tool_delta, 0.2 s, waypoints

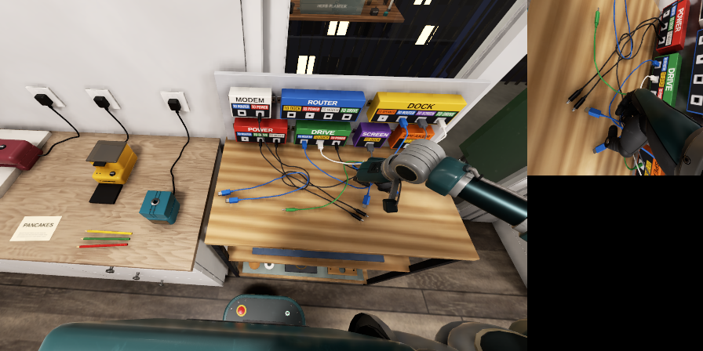R 335 570 321, 53 85 6, -71 40 58, 11, tips 18 28 106, 17 66 108, 6 43 74, -10 40 66, -22 39 59. Base. Head 3 57. Camera 665, 0 84 54, 100 0 0

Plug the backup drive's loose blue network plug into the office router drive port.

R503513516499497497500t500500500i500500500m500500500r500500499l501500499 B500500500 E499500
